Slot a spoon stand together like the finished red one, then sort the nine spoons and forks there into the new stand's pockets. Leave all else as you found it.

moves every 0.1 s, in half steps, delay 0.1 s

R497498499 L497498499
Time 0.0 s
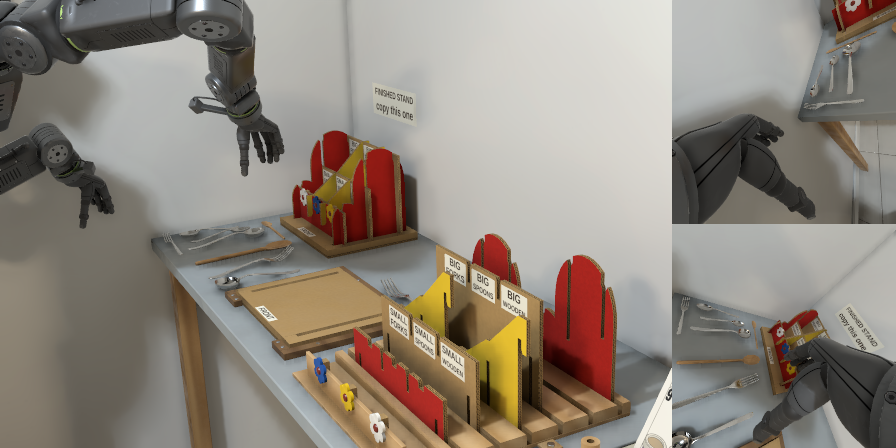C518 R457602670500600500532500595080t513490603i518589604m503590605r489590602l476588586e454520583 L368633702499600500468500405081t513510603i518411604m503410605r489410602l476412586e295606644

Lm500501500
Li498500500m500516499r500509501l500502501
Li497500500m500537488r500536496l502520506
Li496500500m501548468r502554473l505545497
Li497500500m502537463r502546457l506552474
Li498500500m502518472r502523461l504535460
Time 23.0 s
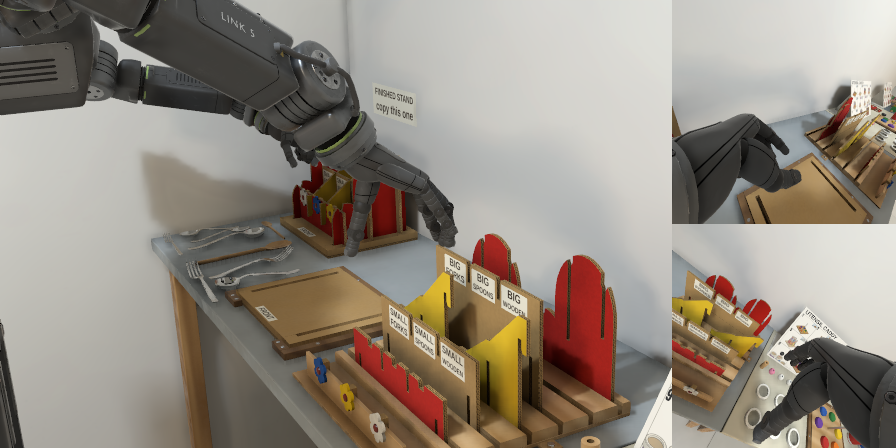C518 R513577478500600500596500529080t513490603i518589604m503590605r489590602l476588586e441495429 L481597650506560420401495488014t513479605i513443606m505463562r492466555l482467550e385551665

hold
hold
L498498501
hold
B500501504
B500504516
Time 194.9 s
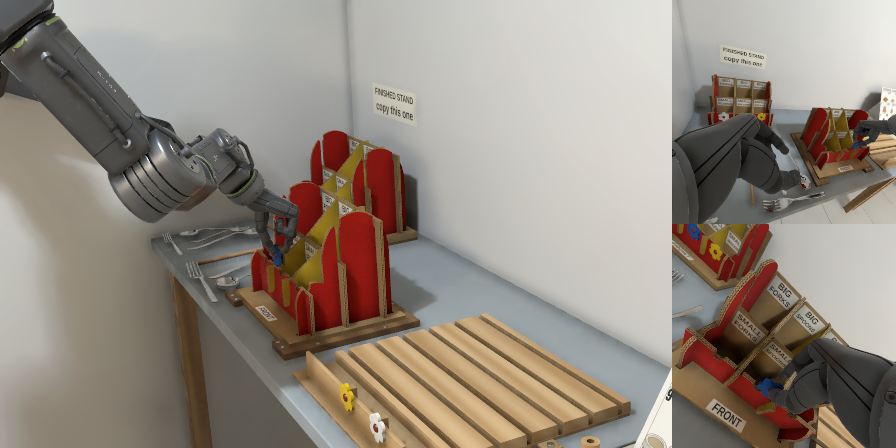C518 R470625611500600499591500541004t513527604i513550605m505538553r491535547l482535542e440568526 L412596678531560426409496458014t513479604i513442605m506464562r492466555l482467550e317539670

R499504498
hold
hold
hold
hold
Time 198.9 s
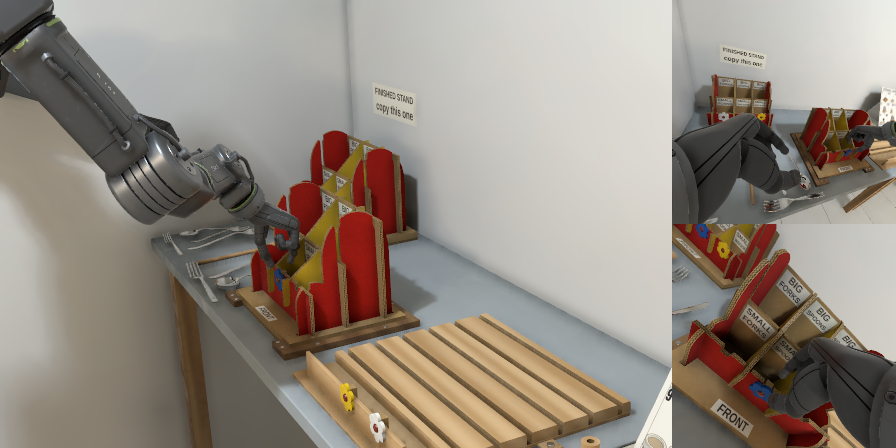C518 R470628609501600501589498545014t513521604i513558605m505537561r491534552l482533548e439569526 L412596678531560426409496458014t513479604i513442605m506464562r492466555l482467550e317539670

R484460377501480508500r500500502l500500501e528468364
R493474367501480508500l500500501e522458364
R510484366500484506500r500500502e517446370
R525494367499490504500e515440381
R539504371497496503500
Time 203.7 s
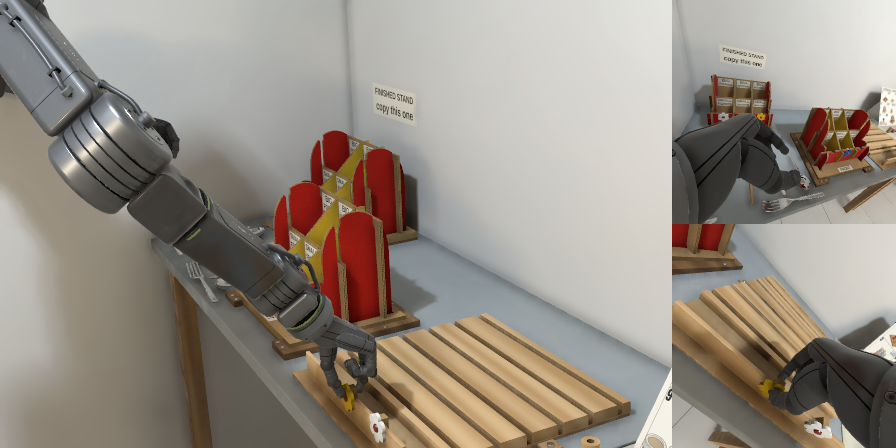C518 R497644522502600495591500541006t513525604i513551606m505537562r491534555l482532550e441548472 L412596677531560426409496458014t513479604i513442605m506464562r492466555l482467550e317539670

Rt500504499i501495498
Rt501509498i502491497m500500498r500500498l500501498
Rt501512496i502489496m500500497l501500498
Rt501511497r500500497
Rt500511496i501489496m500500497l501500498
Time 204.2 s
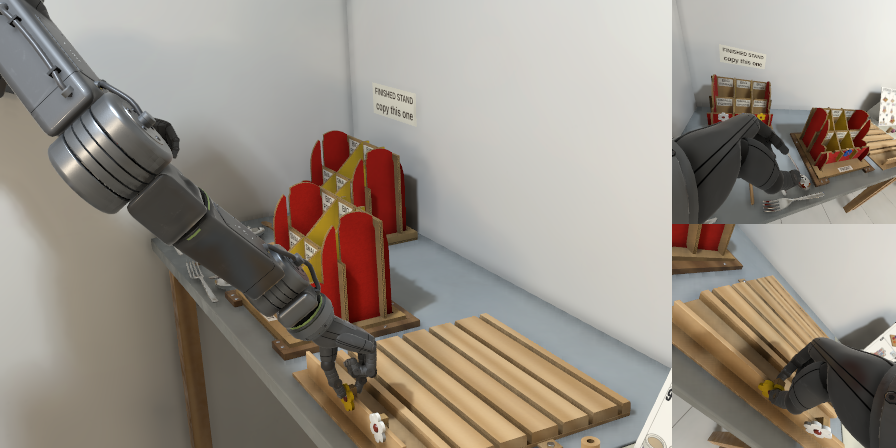C518 R497644522502600495591500541004t513526604i514549605m505537560r491534554l482533548e441548472 L412596677531560426409496458014t513479604i513442605m506464562r492466555l482467550e317539670

Rm500500497r500500498
Rt501511497r500500498l500500498
Rm500500497r500500498l500500498
R499496498
R499476498m500500498r500500498l500501498
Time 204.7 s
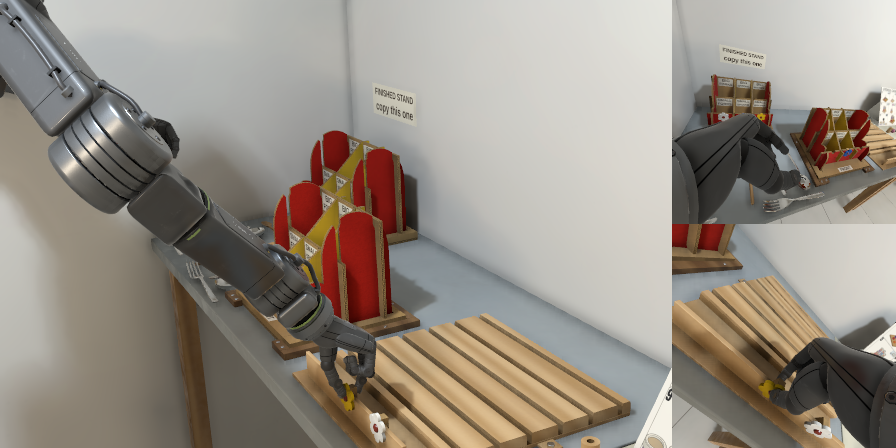C518 R497644522502600495591500541004t513527604i513549605m506537557r492534551l482533546e441548472 L412596677531560426409496458014t513479604i513442605m506464562r492466555l482467550e317539670

R498454501m500500498r500501498
R491438516
R481430538
R469428565m500501499r500501499l500501499
R462428587e515490506
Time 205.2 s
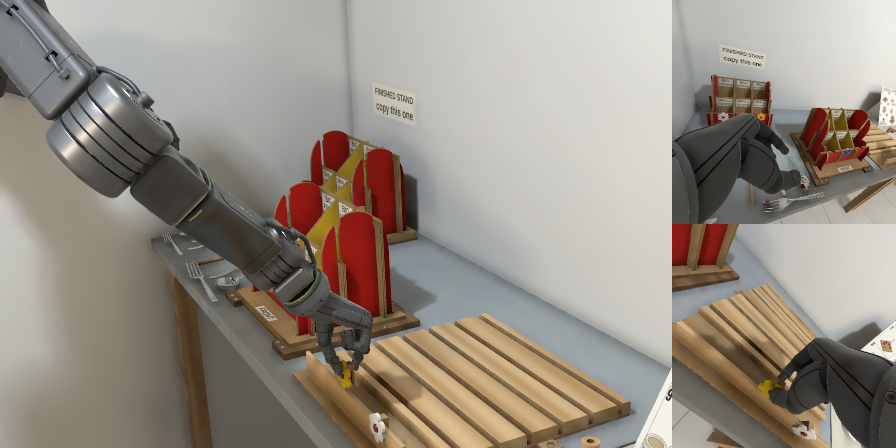C518 R496635525502600495591500541004t513527604i513549605m506537554r492534549l482534544e443543468 L412596677531560426409496458014t513479604i513442605m506464562r492466555l482467550e317539670

R455434604e515508520
R455444612e514528535
R455462618r500501499e509548552
R457478622e507562570
R458490626e503570583
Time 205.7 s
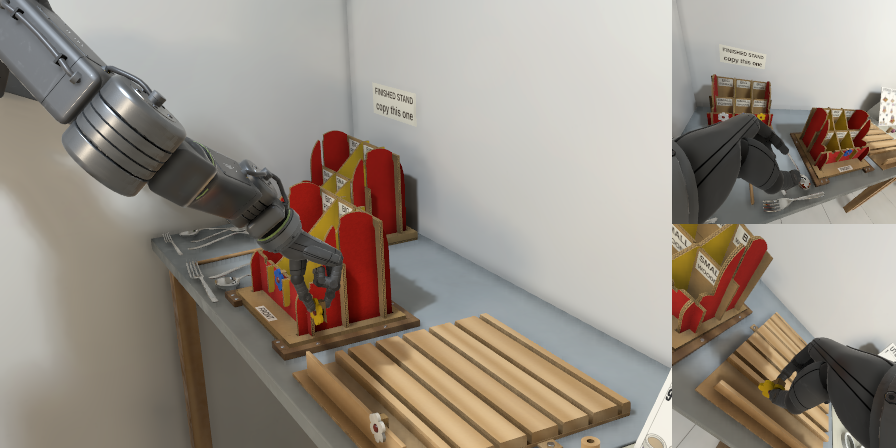C518 R487621547502600495591500541004t513527604i513549605m506538553r492535548l482535543e446545473 L412596677531560426409496458014t513479604i513442605m506464562r492466555l482467550e317539670

R458494626e502570592
R458498626e498564602
R462498627e496556609
R473504627e495548618
R486512623e496540620
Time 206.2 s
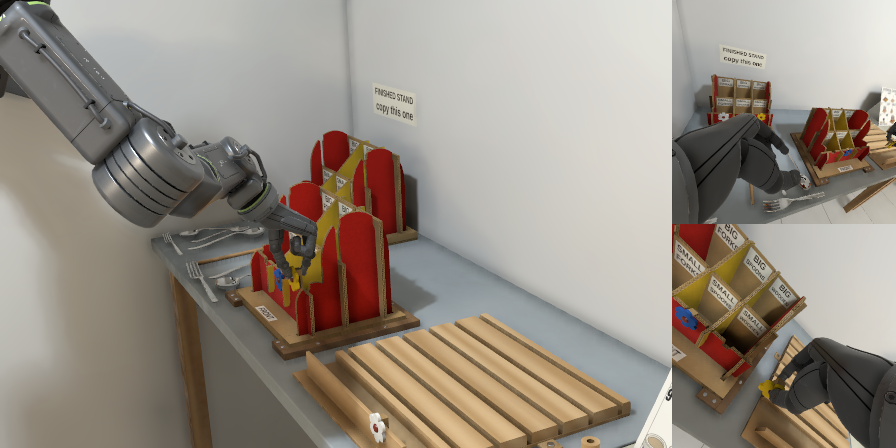C518 R479620572502600495591500541004t513527604i513549605m506538553r492536547l482535543e446560494 L412596678531560426409496458014t513479604i513442605m506464562r492466555l482467550e317539670

R499528597
R505540566
R506532532
hold
hold
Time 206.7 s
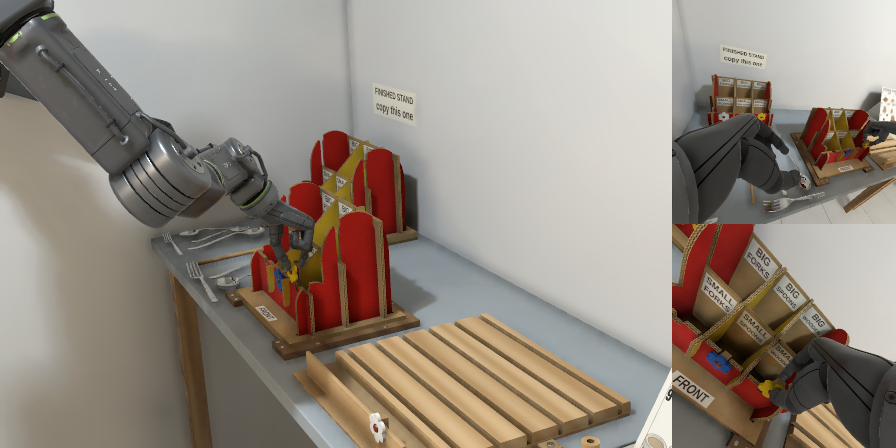C518 R477626596502600495591500541004t513527604i513549605m506538553r492536547l482535543e444566514 L412596678531560426409496458014t513479604i513442605m506464562r492466555l482467550e317539670

hold
hold
hold
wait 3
R500500494
hold
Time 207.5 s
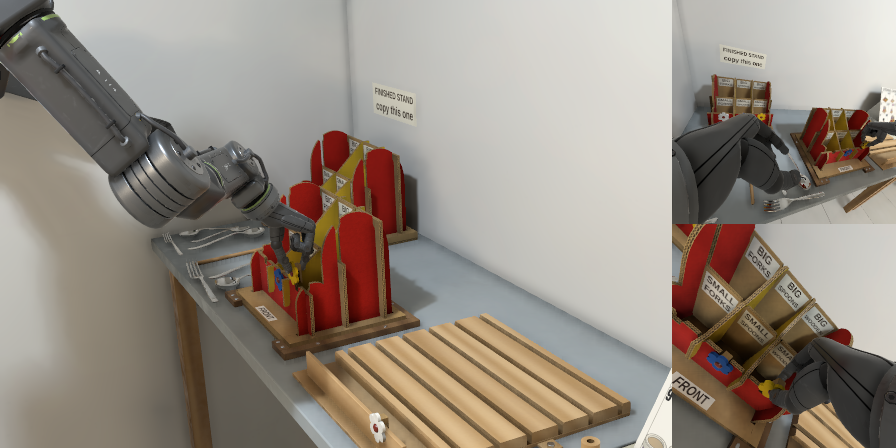C518 R477627596502600495591500541004t513527604i513549605m506538553r492536547l482535543e444567514 L412596678531560426409496458014t513479604i513442605m506464562r492466555l482467550e317539670

hold
hold
R501500497
R502504499500498500500
R502514499
R499526498
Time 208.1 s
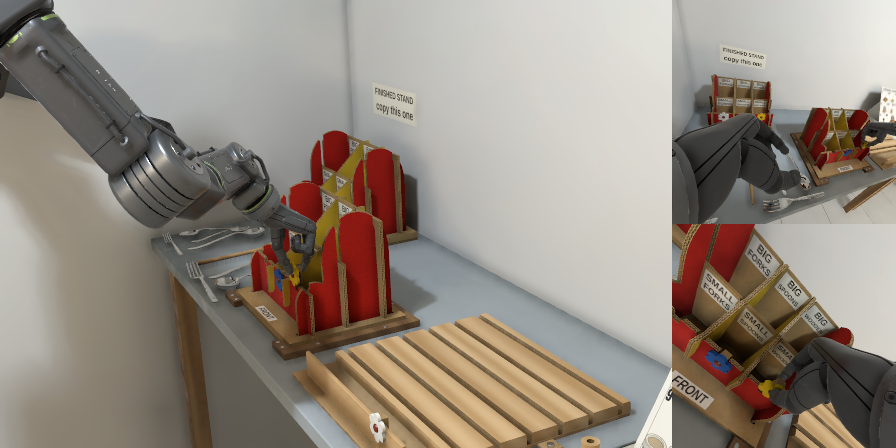C518 R478627595502600495591500542004t513527604i513549605m506538553r492536547l482535543e444566514 L412596678531560426409496458014t513479604i513442605m506464562r492466555l482467550e317539670

R499536496
R499542496
R499536498t502512497i501490497
R499528498502500499500
hold
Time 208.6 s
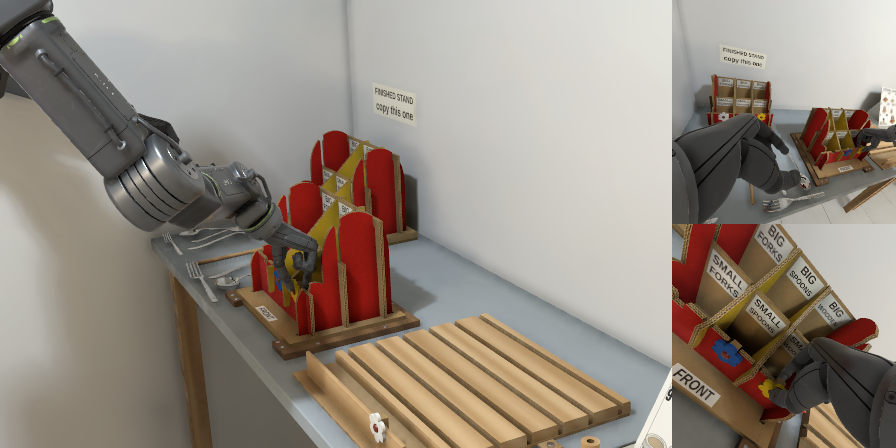C518 R478635595502600495591500542004t513527604i513550605m506538553r492536547l482535543e442568516 L412596678531560426409496458014t513479604i513442605m506464562r492466555l482467550e317539670

hold
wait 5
R501502496t501505498i501494498
R501500496t500499500i500499500
Ri500501500
Rt500499500i500502500
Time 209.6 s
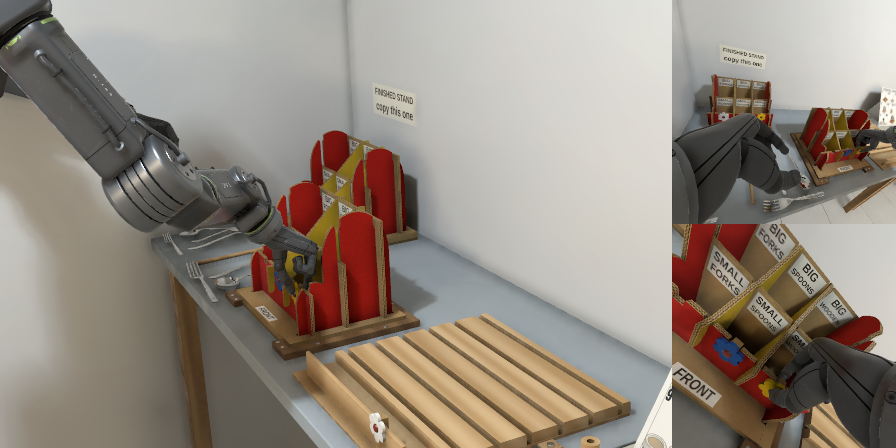C518 R478636595503600496591500542005t513527604i513550605m506538553r492536547l482535543e441568516 L412596678531560426409496458014t513479604i513442605m506464562r492466555l482467550e317539670

R499498496t500498500i500503500
Rt500498500i500503500
R499498498t500495500i500506500m500499503r500500502l500500502
Rt500497500r500499503l500499503
Rm500499506r500497504l500498505
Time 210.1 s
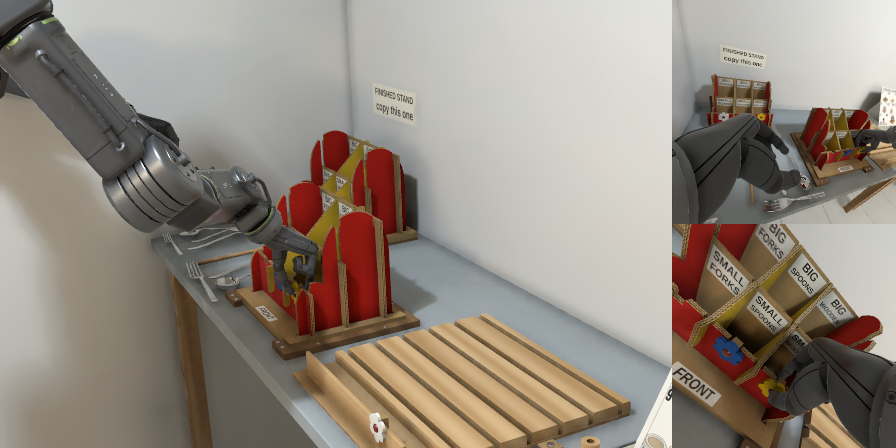C518 R478636595502600496591500542010t513523604i513554606m506538554r492536547l482535543e441568516 L412596678531560426409496458014t513479604i513442605m506464562r492466555l482467550e317539670

R499494498m500499506r500498505
R496468495m500500505r500500503l500500503
R493442485502496499500t499497500i499502500m499500503r500500503l501500501e518484471
R476448453506486498500l501500501e515480425
R457474417511476494500m500500501r500500502l500500501e504476387
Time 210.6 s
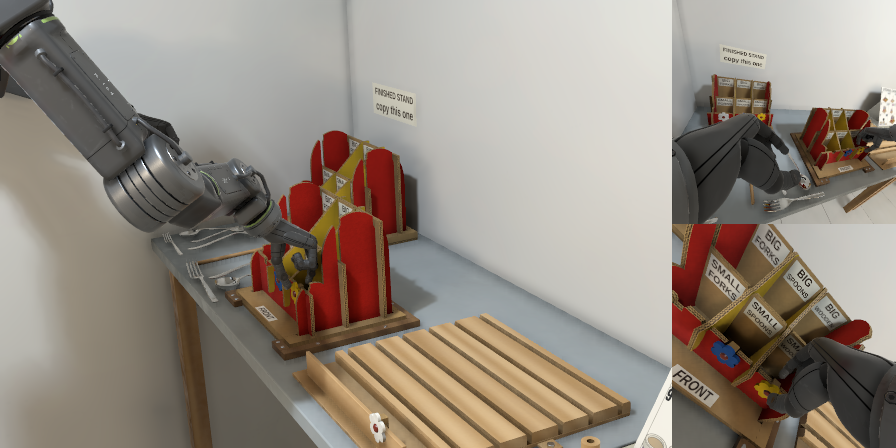C518 R477632595503600496591499542014t513521604i513558606m506536561r492534553l482533548e442568514 L412596678531560426409496458014t513479604i513442605m506464562r492466555l482467550e317539670

R445502388513470494500t500499500m500500501l500500501
R447516374513470496500l500500501
R458522369513472496500
R471524369511474496500
R489524367509480497500
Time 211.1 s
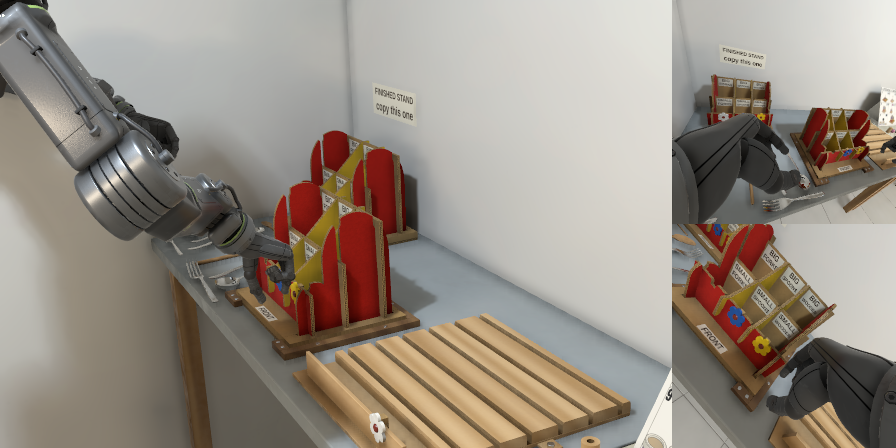C518 R469630576507600504582492557017t513519604i512560606m505536562r492534555l482533550e441560486 L412596677531560426409496458014t513479604i513442605m506464562r492466555l482467550e317539670

R504522368506484500500
R523520368504492501500e491438429
R537518372e494444445
R552512377501502502500
R562506382499508503500
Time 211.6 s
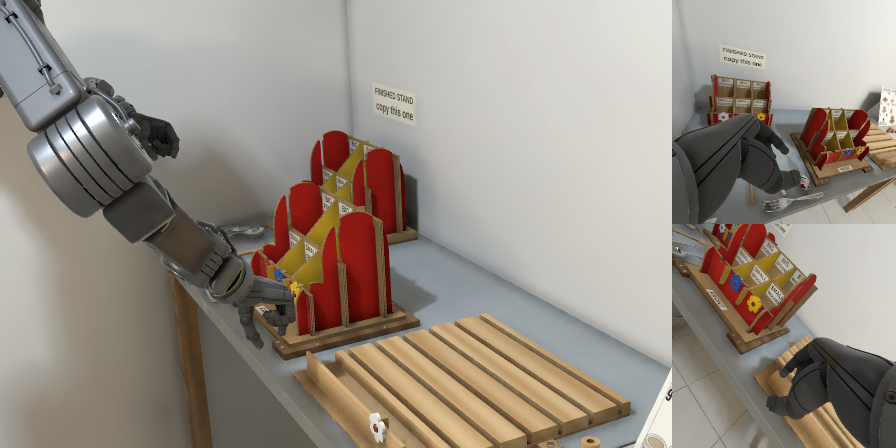C518 R470635544507599512574487567017t513519604i512560606m505536562r492534555l482533550e437547467 L412596677531560426409496458014t513479604i513442605m506464562r492466555l482467550e317539670

R570498388497514503500
R578494392493518504500
R584486398491520505500
R590482404492524507500
R595476411490528508500
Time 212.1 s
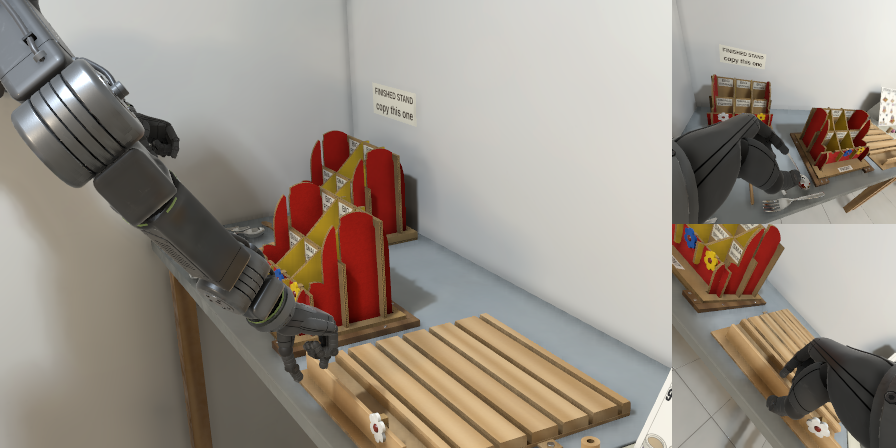C518 R485636521505599509579491561017t513519604i512560606m505536562r492534555l482533550e439537461 L412596677531560426409496458014t513479604i513442605m506464562r492466555l482467550e317539670

R592480416490530508500
R578500431491526505500
R557524449492518503500
R531526473
hold
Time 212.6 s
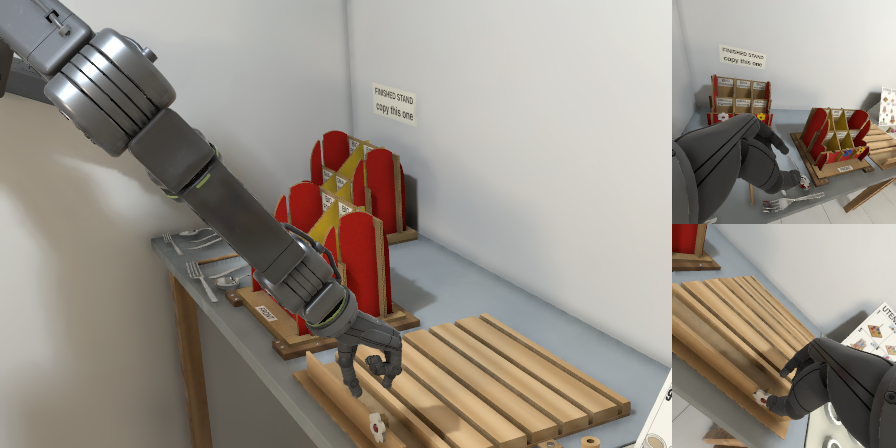C518 R504633503500600502590499544017t513519604i512560606m505536562r492534555l482533550e446533464 L412596677531560426409496458014t513479604i513442605m506464562r492466555l482467550e317539670

R501504497
hold
R497500499500502500500
hold
R498498501
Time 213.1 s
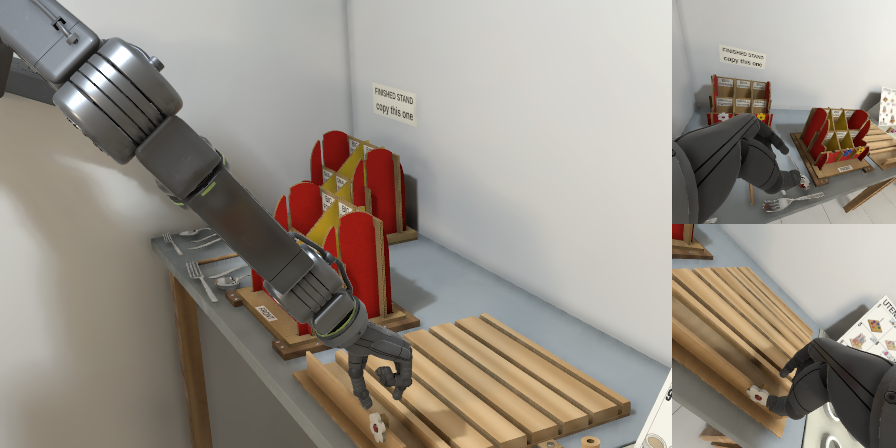C518 R507636501500600500591500542017t513519604i512560606m505536562r492534555l482533550e447534466 L412596677531560426409496458014t513479604i513442605m506464562r492466555l482467550e317539670

hold
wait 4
R496500499
hold
hold
hold
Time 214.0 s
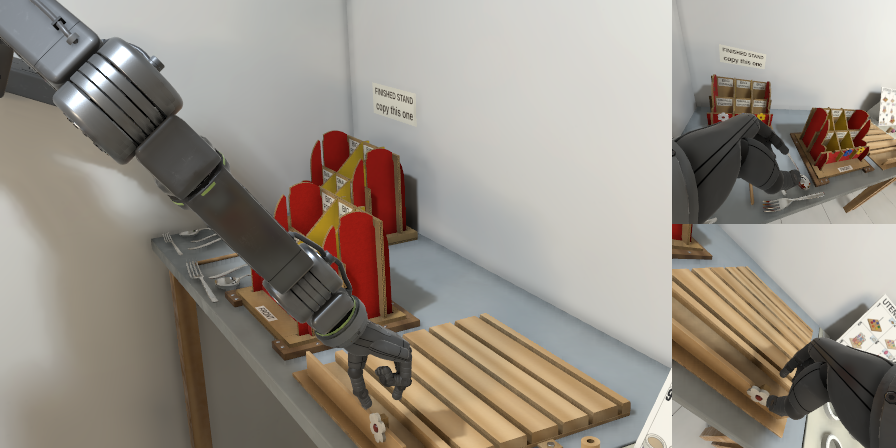C518 R507636501500600500591500541017t513519604i512560606m505536562r492534555l482533550e447534466 L412596677531560426409496458014t513479604i513442605m506464562r492466555l482467550e317539670

R496516501
R496532501500502500500
R496542501
R498538501
R496526501
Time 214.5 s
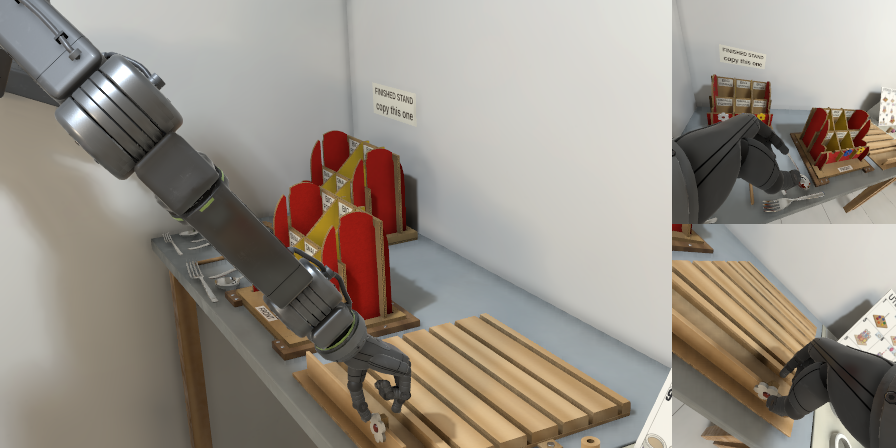C518 R507642501500600500591500540017t513519604i512560606m505536562r492534555l482533550e446539468 L412596677531560426409496458014t513479604i513442605m506464562r492466555l482467550e317539670

hold
hold
Rt500502500i500496500
Rt500504500i500494500
Rt500504500i500494500
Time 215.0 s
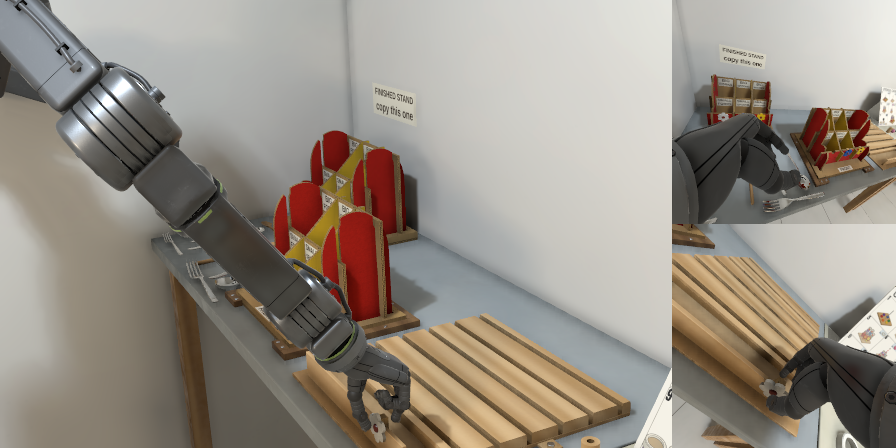C518 R507644501500600500591500540016t513519604i512559606m505536562r492534555l482533550e445542469 L412596677531560426409496458014t513479604i513442605m506464562r492466555l482467550e317539670

Rt500504500i501493499
Rt500504500i501493500
hold
Rt500503500i500497500
Rt500504500i500501499
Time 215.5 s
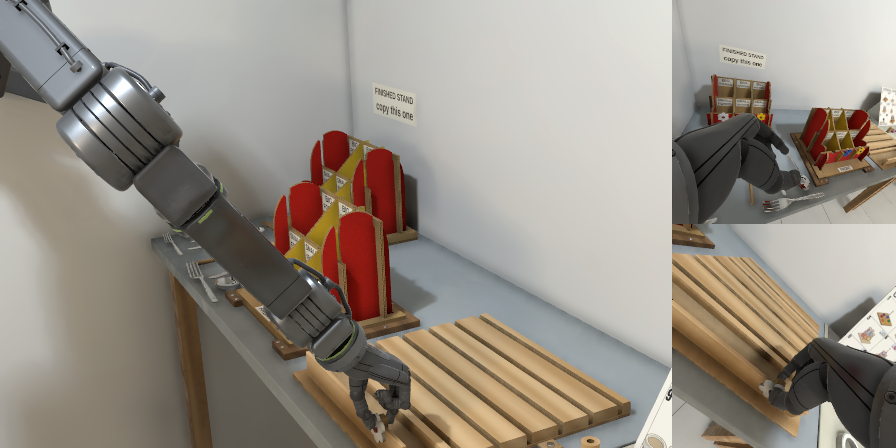C518 R507644501500600500591500540006t513525604i513551606m505536562r492534555l482533550e445542469 L412596677531560426409496458014t513479604i513442605m506464562r492466555l482467550e317539670

Rt499500500i500499499
Rt500503499i501492498m500500499
Rt501507498i502487497m500500497r500500498l500500498
Rt501511496i502485495l501500498
Rm500500497r500500497
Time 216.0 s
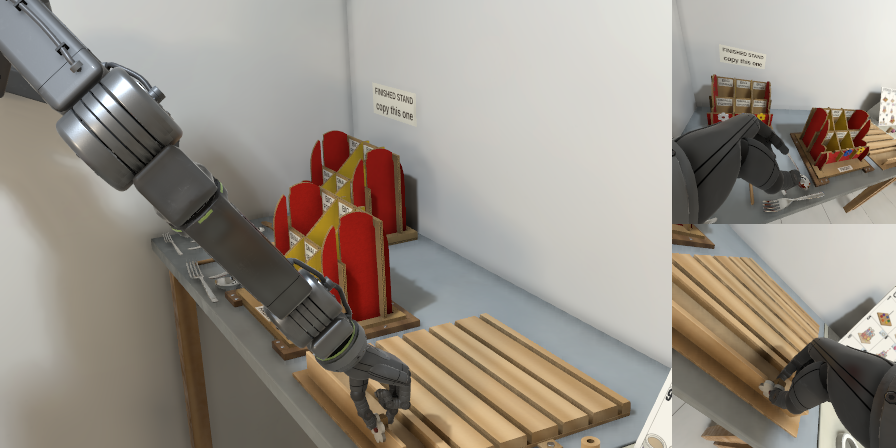C518 R507644501500600500591500540004t513526604i513549606m505537561r492534554l482533549e445542469 L412596677531560426409496458014t513479604i513442605m506464562r492466555l482467550e317539670

Rt501511496m500500497l501500498
Rt501511497r500500498
Rm500500497r500500498l500500498
Rr500500498l500500498
hold
R497496499m500500498r500500498l500500498
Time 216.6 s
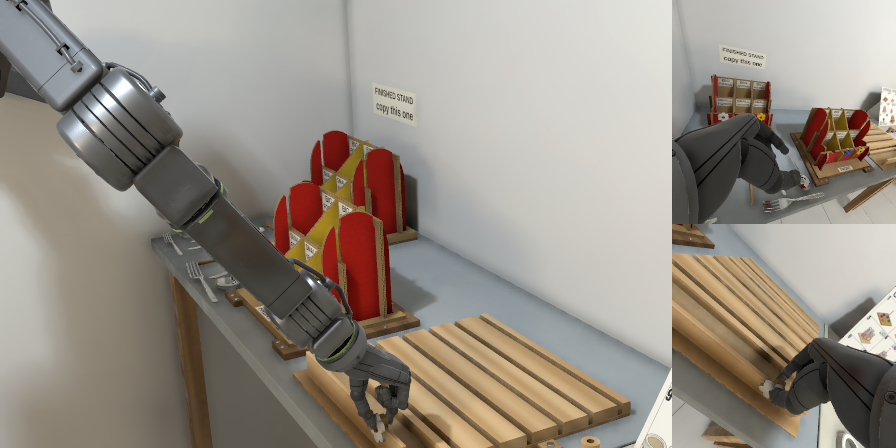C518 R507644501500600500591500540004t513527604i513549606m505537556r492534550l482533546e445542469 L412596677531560426409496458014t513479604i513442605m506464562r492466555l482467550e317539670

R497478499
R496456501
R491438516m500501498r499501498l500501499
R482430535e516438478
R470428563
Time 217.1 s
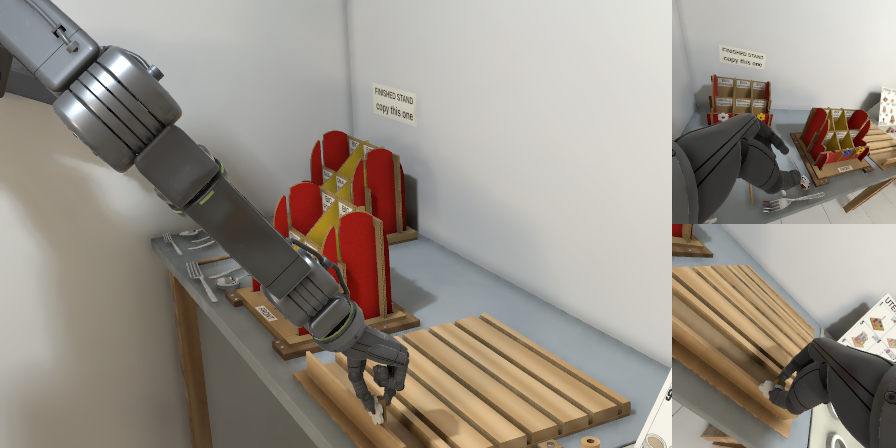C518 R506637503500600500592500540004t513526604i513548605m505537554r492534548l482534544e446536466 L412596677531560426409496458014t513479604i513442605m506464562r492466555l482467550e317539670

R461428585
R453434600
R452444607
R452460613
R454476619
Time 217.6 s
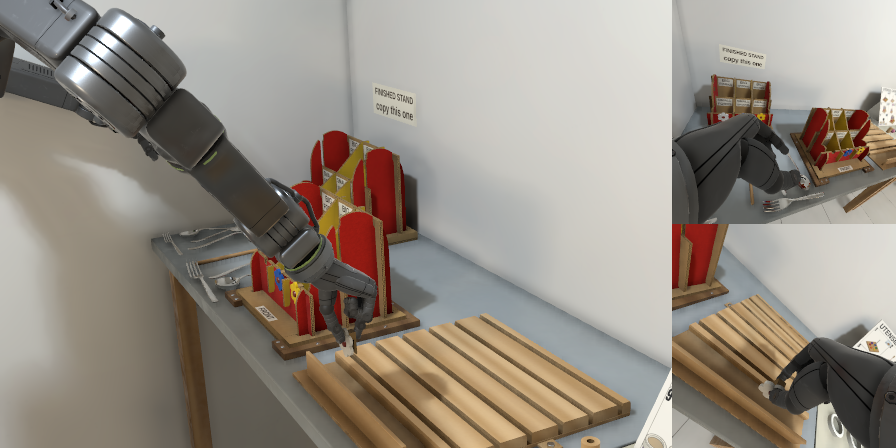C518 R497622523501600500592500540004t513526604i513548605m505538553r491535547l482534543e448528464 L412596677531560426409496458014t513479604i513442605m506464562r492466555l482467550e317539670

R452490622
R454496625e518558555
R453498623
R455496623
R455496623500498500500
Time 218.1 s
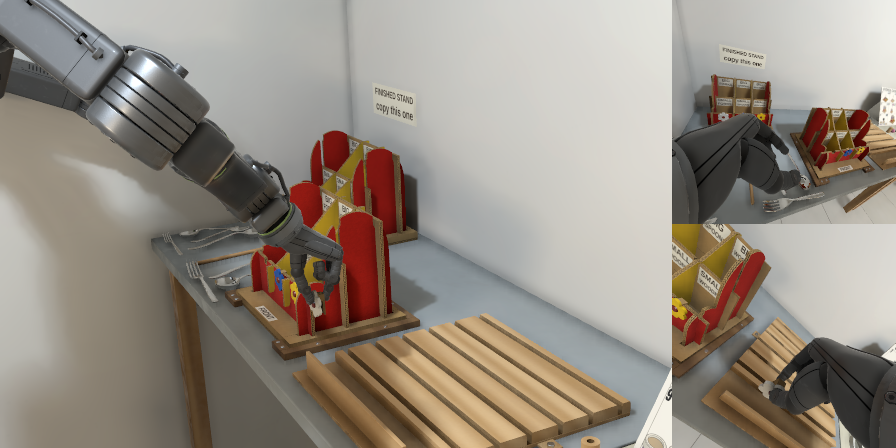C518 R488621548500600500592500540004t513526604i513548605m505538553r491535547l482534543e452538474 L412596677531560426409496458014t513479604i513442605m506464562r492466555l482467550e317539670

R453496623
R453498623e507560595
R453498623e504554600
R455498623e500550606
R457498622e493546610
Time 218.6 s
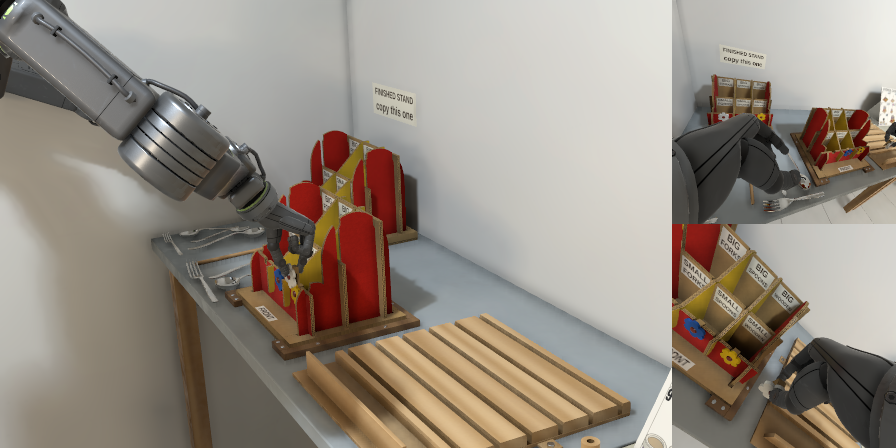C518 R478620575500600500591500541004t513526604i513548605m505538553r491535547l482534543e453552493 L412596678531560426409496458014t513479604i513442605m506464562r492466555l482467550e317539670

R459500622e488540614
R459502623e483532620
R462506625e478526623
R462506625e472518625
R464506624e466510625
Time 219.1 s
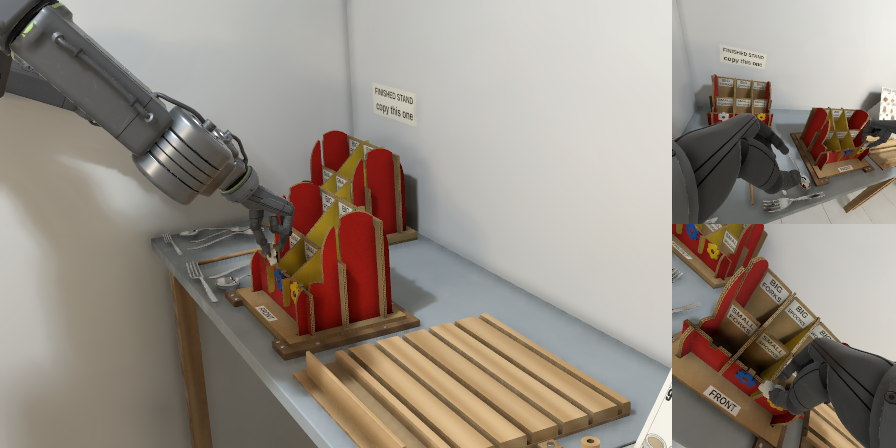C518 R468621606500600500591500541004t513526604i513548605m505538553r491535547l482534543e450561519 L412596678531560426409496458014t513479604i513442605m506464562r492466555l482467550e317539670

R466508619501500497500e461502623
R475522595
R486532564
R496528531
Rt502512496i502488496r500501499l500501499
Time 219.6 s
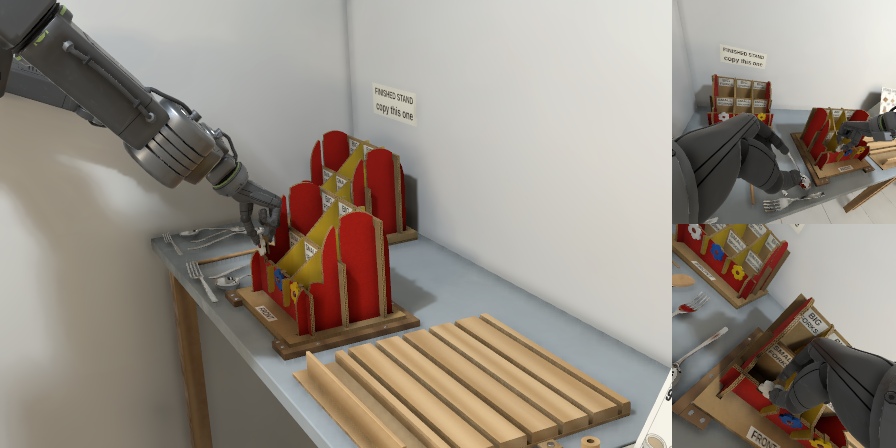C518 R462626628501600499591500541004t513526604i513548605m505538553r491535547l482534543e442562543 L412596678531560426409496458014t513479604i513442605m506464562r492466555l482467550e317539670

hold
hold
hold
hold
hold
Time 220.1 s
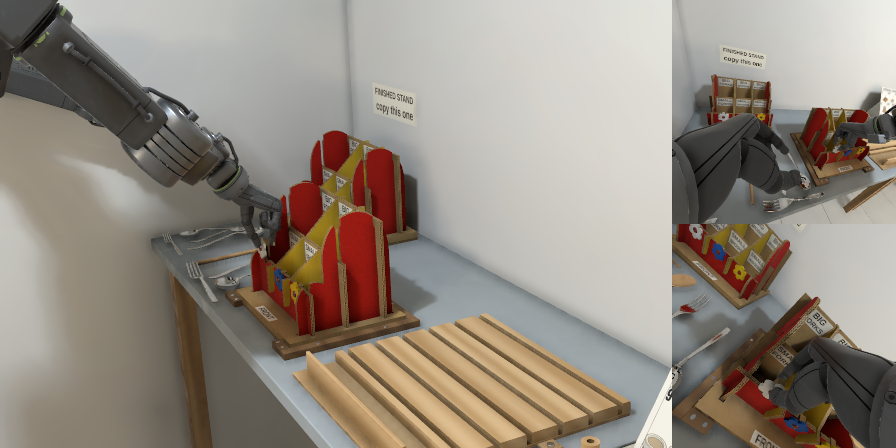C518 R462627629501600500591499541004t513527604i513549606m505538553r491535547l482535542e441562545 L412596678531560426409496458014t513479604i513442605m506464562r492466555l482467550e317539670

hold
hold
R501500496
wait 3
R501498496501498497500
R501500496501496497500
R503502495503494495500
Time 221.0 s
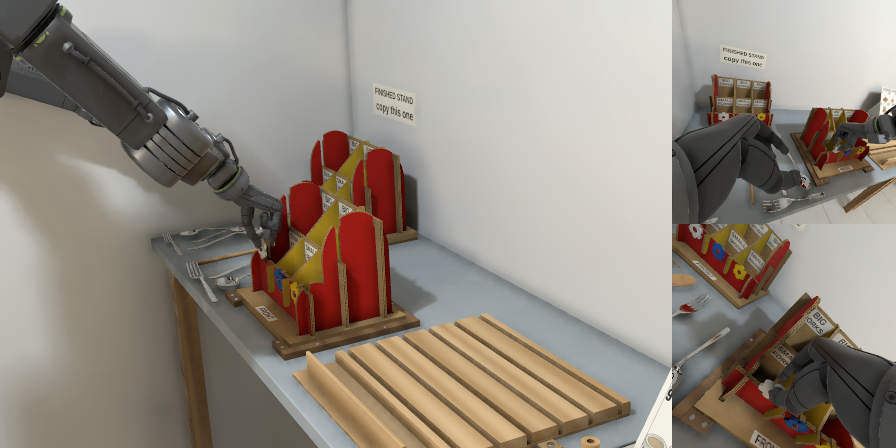C518 R462627629501600500591499541004t513527604i513549606m505538553r491535547l482535542e441562545 L412596678531560426409496458014t513479604i513442605m506464562r492466555l482467550e317539670

R501504497
R501512497
R499524498
R499534496
R499540496
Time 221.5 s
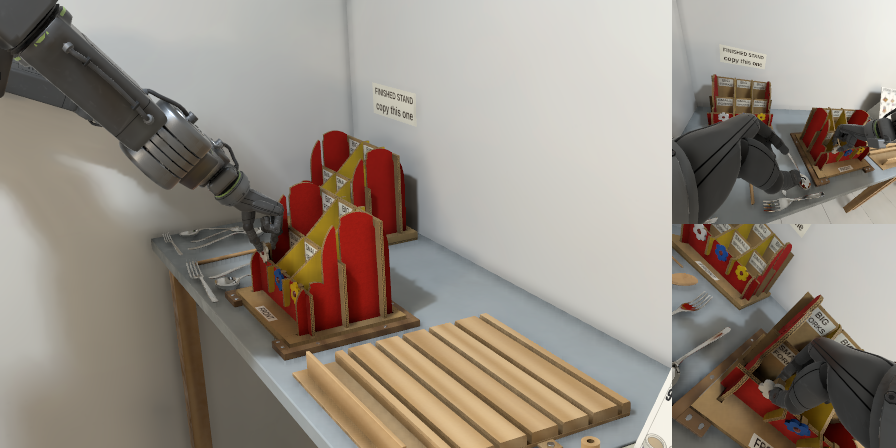C518 R463629629503600501590496544004t513527604i513549606m505538553r491535547l482535542e440563545 L412596678531560426409496458014t513479604i513442605m506464562r492466555l482467550e317539670

R499536496
R499526498
R501516496
hold
hold
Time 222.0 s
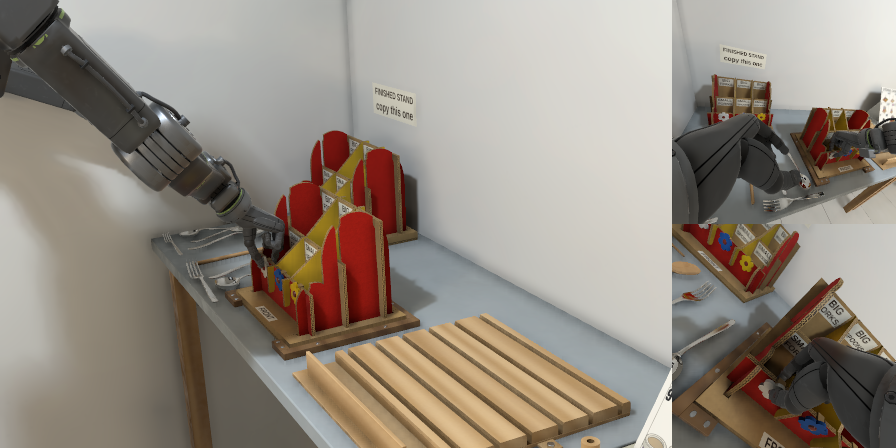C518 R463636629503600501590496544004t514527604i513549606m505538553r491535547l482535542e437564547 L412596678531560426409496458014t513479604i513442605m506464562r492466555l482467550e317539670

hold
Rt500511497r500501500
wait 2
R499500496t500506499i501493498
Rt501500500i500500501r500499500
Rt500499500i500501500
Rt500498500i500501500
R499498498t500498500i500502499
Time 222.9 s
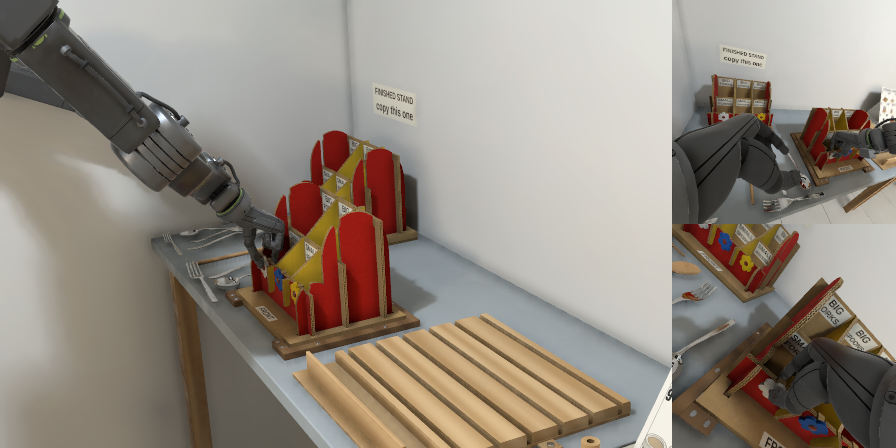C518 R463636629503600501590496544006t514526604i513550607m505538553r492535547l482535542e437564547 L412596678531560426409496458014t513479604i513442605m506464562r492466555l482467550e317539670

Rt500498499i500503499
Rt499495500i499508499m500499503r500500502l500498502
Ri499507499r500499503l500498505
Rt499498501i499504500m500499506r500499506l500499503
Ri500501500m500500504l501500502
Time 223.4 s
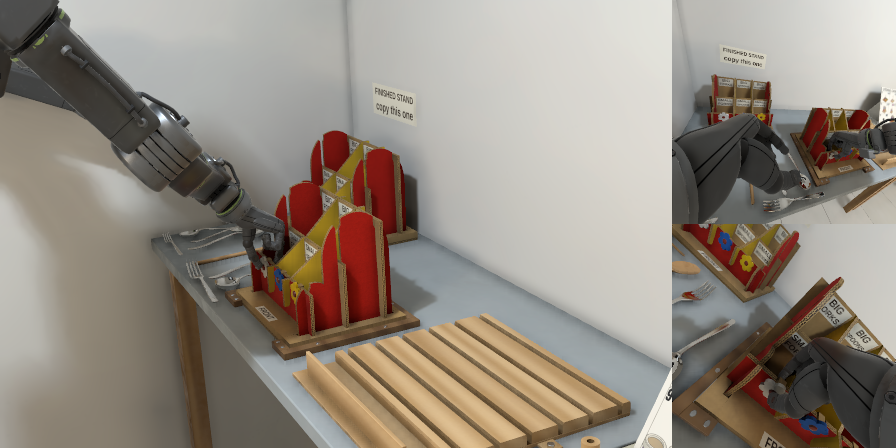C518 R463636629503600501590496544013t513521604i513557605m505537555r492535548l482533544e437564547 L412596678531560426409496458014t513479604i513442605m506464562r492466555l482467550e317539670

R501482496500498500500m500500504l501500503
R501452496m500501503r500500502
R508430487499490496500m500500502r500500502l500500503e542484469
R521424476496478493500m500500502
R535434465493466492500r500500502l500500501
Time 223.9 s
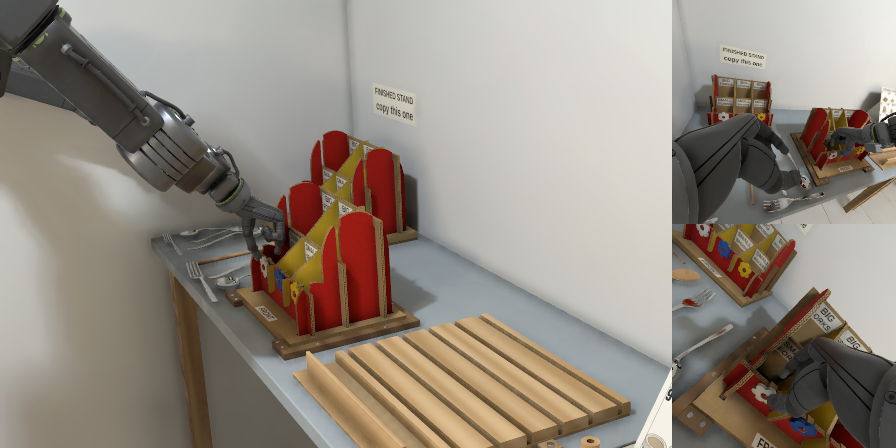C518 R463630628504600501589496546014t513521605i513558605m505537561r492534554l482533549e440563544 L412596678531560426409496458014t513479604i513442605m506464562r492466555l482467550e317539670

R541444459493460492500
R547450459492458490500m500500501
R550450460492456490500
R556448464490456491500
R563444468489456491500
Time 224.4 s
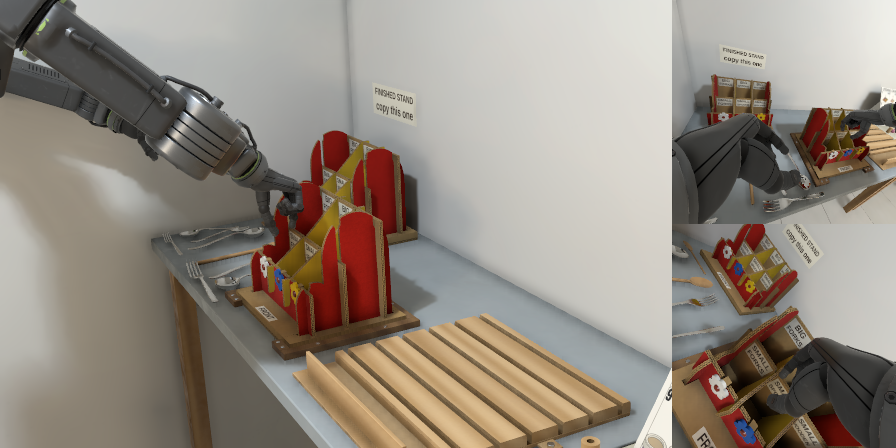C518 R471618621511599498574493567014t513521605i513558605m505537562r492534556l482533550e453556531 L412596678531560426409496458014t513479604i513442605m506464562r492466555l482467550e317539670

R576440475489458493500
R588434481488458496500e553424482
R600434490489462497500e549420501
R609434497487468500500
R609444505489476504500
